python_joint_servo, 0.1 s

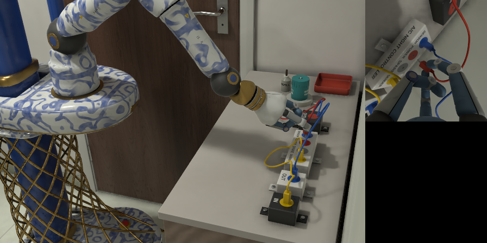R joints 18 51 7 92 -71 -26 45, 741 -38 90, 74 30 -60, 57 17 80, 19, tips 0 27 100, 13 2 144, -12 5 144. Torso joints 534. Base. Camera 796 -1103 712, -30 82 -49, 95 31 -6
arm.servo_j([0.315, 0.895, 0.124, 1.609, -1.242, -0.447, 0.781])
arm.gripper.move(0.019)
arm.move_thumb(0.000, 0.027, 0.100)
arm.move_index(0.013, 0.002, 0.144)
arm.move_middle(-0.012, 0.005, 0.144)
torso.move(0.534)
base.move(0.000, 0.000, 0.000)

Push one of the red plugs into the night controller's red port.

arm.gripper.move(0.004)
arm.move_thumb(0.000, 0.028, 0.100)
arm.move_index(-0.001, 0.000, 0.138)
arm.move_middle(0.003, 0.003, 0.136)
